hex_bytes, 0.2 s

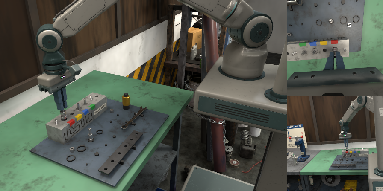R -266 429 725, 1 100 0, -45 0 -89, 6. Base. Camera 556, 0 47 88, 100 0 0

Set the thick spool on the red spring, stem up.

7F87FC817800800800FF2800800800
